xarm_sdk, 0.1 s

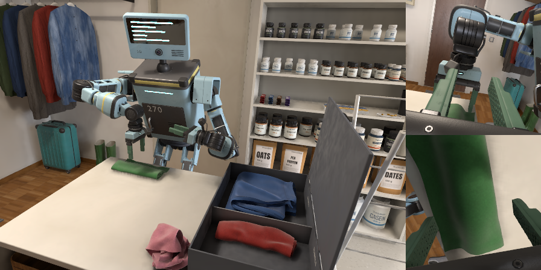R 399 -3 912, 0 0 -100, 100 -2 0, 94. L 387 196 1064, -4 -99 15, -100 4 0, 40. Base. Camera 1455 673 1467, -89 -28 -35, -31 95 4
right.set_servo_cartesian([398.6, -3.1, 911.6, 179.9, -0.1, 88.7])
right.set_gripper_position(727)
left.set_servo_cartesian([387.5, 196.0, 1064.1, 0.7, -81.2, 87.1])
left.set_gripper_position(307)
base.move(0.0, 0.0, 0.0)

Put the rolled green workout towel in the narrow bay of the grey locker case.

right.set_servo_cartesian([398.6, -2.1, 896.5, 180.0, -0.2, 88.6])
left.set_servo_cartesian([387.5, 195.9, 1064.1, 1.2, -81.2, 86.5])
